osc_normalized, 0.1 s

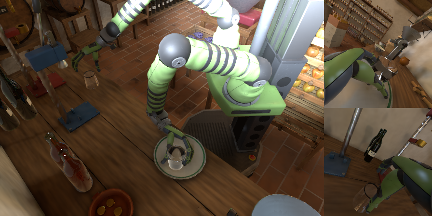R 835 -11 115, 32 16 -93, 84 41 36, 103, tips 15 -18 144, 23 100 144, 6 100 144. L 404 502 35, 12 93 -35, 98 -17 -14, 73, tips 15 5 145, 24 -84 145, 5 -82 145. Camera 456 921 810, -1 -67 -74, -100 3 -1

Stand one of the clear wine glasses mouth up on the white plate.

[-0.001, -0.001, -0.066, 0.000, 0.000, 0.000, -0.56, 0.000, 0.030, -0.019, 0.000, -0.011, 0.000, 0.000, 0.000, 0.000, 0.000, 0.000, 0.000, 0.000, 0.000, 0.000, -0.31, -0.001, 0.015, 0.000, 0.000, -0.015, 0.000, 0.000, -0.019, 0.001]
